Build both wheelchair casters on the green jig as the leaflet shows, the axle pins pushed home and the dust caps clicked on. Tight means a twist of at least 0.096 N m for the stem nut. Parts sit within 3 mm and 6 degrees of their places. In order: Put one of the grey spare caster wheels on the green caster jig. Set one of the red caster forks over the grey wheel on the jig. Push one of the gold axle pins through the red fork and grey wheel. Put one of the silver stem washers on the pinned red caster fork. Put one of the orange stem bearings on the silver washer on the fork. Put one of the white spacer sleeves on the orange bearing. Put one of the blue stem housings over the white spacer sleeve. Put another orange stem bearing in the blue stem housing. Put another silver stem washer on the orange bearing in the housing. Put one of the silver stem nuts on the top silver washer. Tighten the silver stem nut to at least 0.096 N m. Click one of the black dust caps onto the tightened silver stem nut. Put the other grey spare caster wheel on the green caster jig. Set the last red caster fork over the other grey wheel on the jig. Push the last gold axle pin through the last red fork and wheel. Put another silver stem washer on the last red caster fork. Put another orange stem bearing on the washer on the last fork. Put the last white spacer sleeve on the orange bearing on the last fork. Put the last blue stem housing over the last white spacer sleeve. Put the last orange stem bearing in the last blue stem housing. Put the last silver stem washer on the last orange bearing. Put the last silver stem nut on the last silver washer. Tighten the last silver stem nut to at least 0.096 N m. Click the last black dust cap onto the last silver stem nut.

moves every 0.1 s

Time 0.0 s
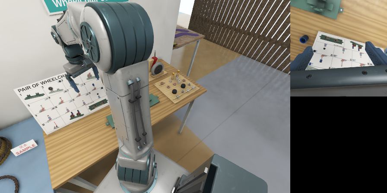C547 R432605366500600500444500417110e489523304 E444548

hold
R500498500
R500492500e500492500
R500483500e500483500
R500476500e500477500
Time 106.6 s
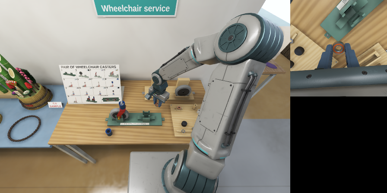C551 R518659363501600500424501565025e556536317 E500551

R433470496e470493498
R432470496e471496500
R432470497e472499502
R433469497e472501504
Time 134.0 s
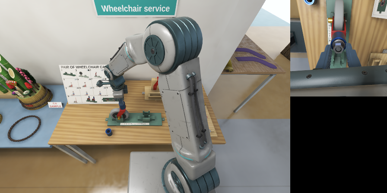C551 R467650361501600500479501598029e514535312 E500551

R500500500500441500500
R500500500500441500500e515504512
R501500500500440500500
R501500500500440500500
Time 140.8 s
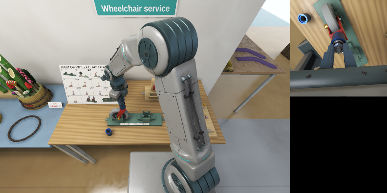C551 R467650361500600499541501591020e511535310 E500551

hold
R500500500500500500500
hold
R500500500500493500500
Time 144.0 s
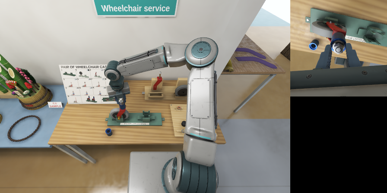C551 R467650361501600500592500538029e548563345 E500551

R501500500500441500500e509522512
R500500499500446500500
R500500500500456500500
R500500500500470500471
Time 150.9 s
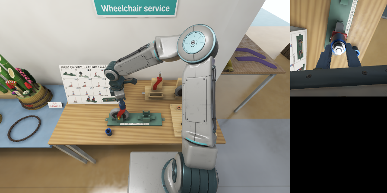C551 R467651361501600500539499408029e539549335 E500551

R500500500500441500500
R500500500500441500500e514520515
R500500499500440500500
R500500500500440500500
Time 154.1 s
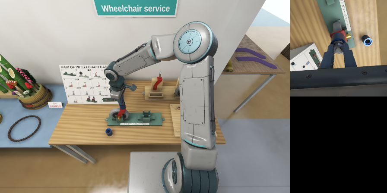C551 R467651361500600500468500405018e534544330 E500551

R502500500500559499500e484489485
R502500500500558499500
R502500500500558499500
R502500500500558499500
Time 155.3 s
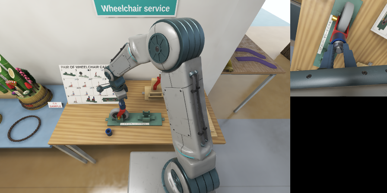C551 R467651361500600500461500592018e516536314 E500551

R501500500500540499500e493499495
R500500500500535499500
R501500500500531500500
R500500500500527500500
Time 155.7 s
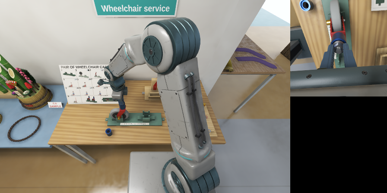C551 R467651361500600499511501599018e513535312 E500551

R500500500500524500500
R500500500500521500500
R501500500500515500500
R501500500501508500500
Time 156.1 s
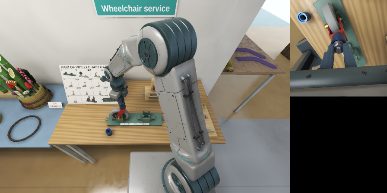C551 R467651361500600499538500592018e511535311 E500551

R501500500
hold
hold
R501500500500501499516
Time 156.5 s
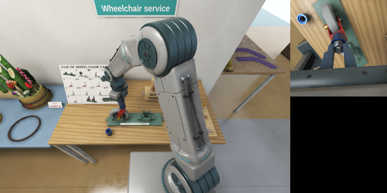C551 R467651361500600500540500592018e511535310 E500551

hold
hold
R500500500500501500500
hold
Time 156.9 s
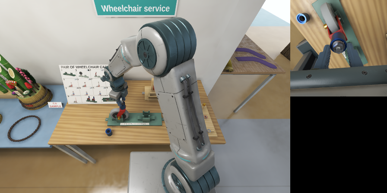C551 R468651361501600500541500591034e510535310 E500551

hold
R500491500
R501482500500499500500
R510477499500495500500
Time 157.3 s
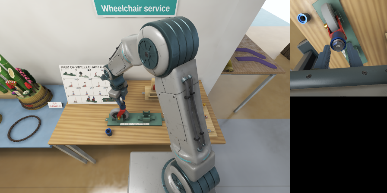C551 R468648361501600500540500591034e512534309 E500551

R524481497500489500500
R543499496500479500500
R558518494500472500500
R566530493499468500500
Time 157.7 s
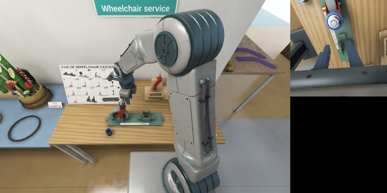C551 R483647359501600500516500599034e520530305 E500551

R567532493499467500519
R567532493500467500500e531502511
R567531493500467500500e533504513
R567531493500467500500e534506515
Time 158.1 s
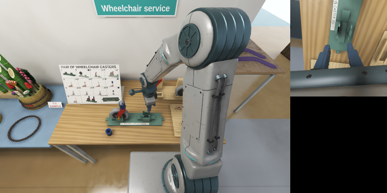C551 R510660356500600500471500596034e532530309 E500551

R567531493500467500500e535508517
R566531493500467499500e538511518
R567531493500467499500e540514518
R567531493500467500500
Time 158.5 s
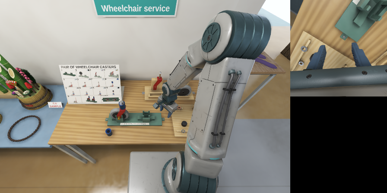C551 R536672353500600499431501572053e548534316 E500551

R566531493500467500500
R563529493500469499500
R557526494500472499500
R543519496500479500500
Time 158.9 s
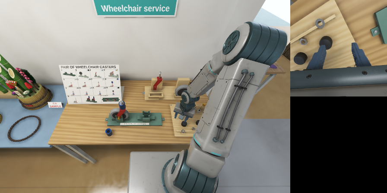C551 R561684349500600499407500537053e566542321 E500551

R528513498500486500500
R513506499500493499500
hold
hold
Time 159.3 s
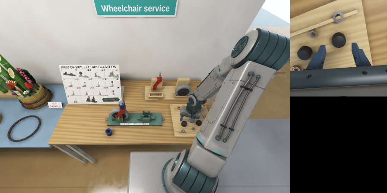C551 R569688349500600499403500524053e572546322 E500551

hold
R500506500
R500512500
R500521500
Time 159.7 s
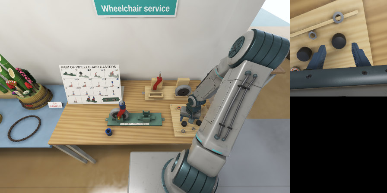C551 R569690349500600499403501524053e571547324 E500551

R500524500
R500521500
R500514500
hold
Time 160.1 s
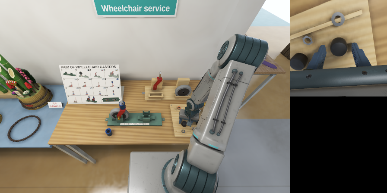C551 R569698349500600499403501524053e569553331 E500551

hold
R500500500
R500500500500500500460
R500500500500500500460
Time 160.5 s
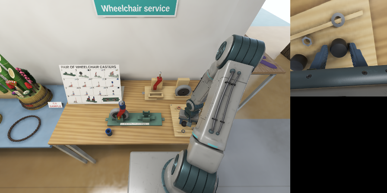C551 R569699349500600499403501524035e569553332 E500551

R500500500500500500460
R500500500500500500490
R500500500500500500490
R500500500500500500490
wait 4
R500493500
R498484500500499500500
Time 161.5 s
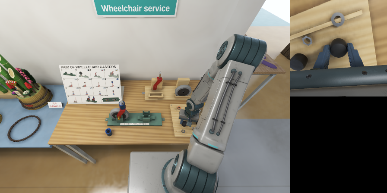C551 R569697349501600499403501524035e569553331 E500551

R490472501500495500500
R479465502500490500500e501474471
R463463504500483500500e492474474
R450465505500476500500
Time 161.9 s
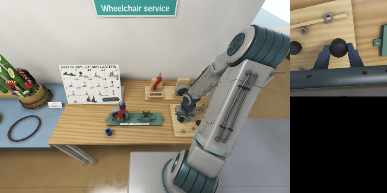C551 R558683350501600499400501507035e568544322 E500551

R441467506500473501500
R440468506500472501500
R441469506500472501500
R441469506500472500500
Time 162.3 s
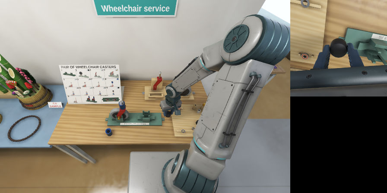C551 R534670353501600500405501468035e559536316 E500551

R440469506500472500500
R441468506500472500500e488496497
R441468507500472501500
R441468507500472501500
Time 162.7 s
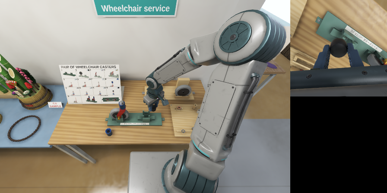C551 R511657356501600500425501434035e553534314 E500551

R440468507499472500500
R440468506500472500500
R441469506500472500500
R442469506500472500500e485510518
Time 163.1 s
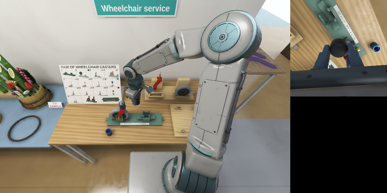C551 R487644359501600500456501410035e547535318 E500551

R445471506500474500500
R452474506500477500500
R465481504500483500500
R477488502500490500500
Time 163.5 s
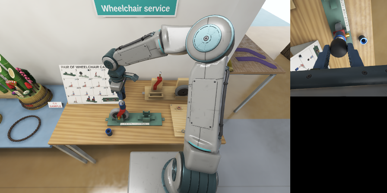C551 R469635361502600500484500401035e540540325 E500551

R490495501500495501500
hold
hold
R500500500
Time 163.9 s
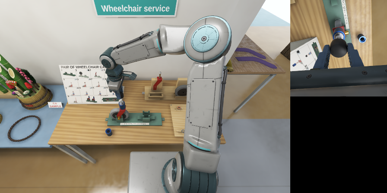C551 R468634361501600500487500401035e539540325 E500551

hold
R500503500
R500510500
R499519499
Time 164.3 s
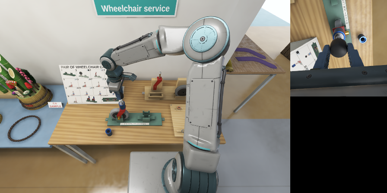C551 R467637361501600500487500401035e539541326 E500551

R499527499
R499528500
R500523500e496510511
R500517500e498509509
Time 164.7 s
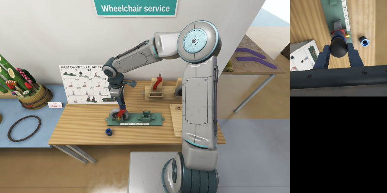C551 R467647361501600500486500401035e537545330 E500551

R500513499
R500510500
R500509500
R500509500
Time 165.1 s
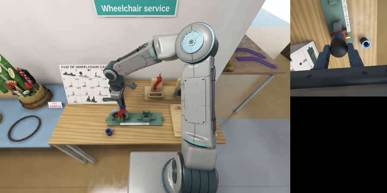C551 R467650361501600500486500401035e536547332 E500551

R500511500
R500512500
hold
hold
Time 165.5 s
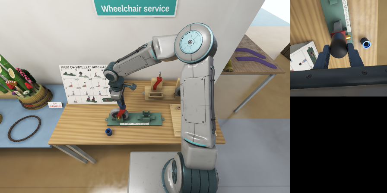C551 R467651361501600501487501401035e535547333 E500551

hold
hold
R500506500
R500503499
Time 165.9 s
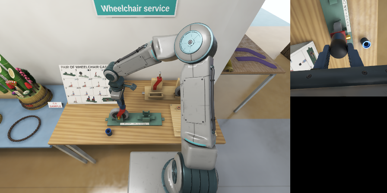C551 R467651361501600500487500401035e535547333 E500551

R500499499
R500497499
R500496500
hold
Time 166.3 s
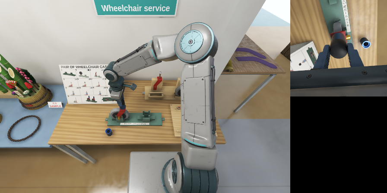C551 R467651361501600500487500401035e536546332 E500551

hold
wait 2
R501500499
R501501499
hold
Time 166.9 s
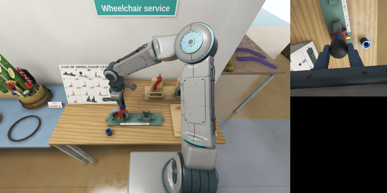C551 R467651361501600500487500401035e536547332 E500551

R500500500
hold
hold
R500500500500500500517
hold
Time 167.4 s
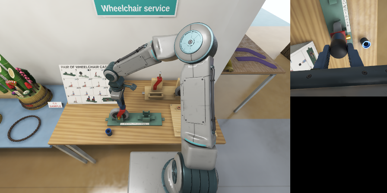C551 R467651361501600500487500401043e536547332 E500551

hold
hold
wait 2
R501492500
R502482500
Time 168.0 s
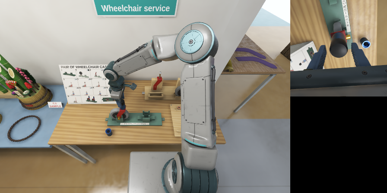C551 R467649361501600500487500401052e536546332 E500551

R508471503
R517469508
R536481518500499500500e529493491
R553498526500498500500
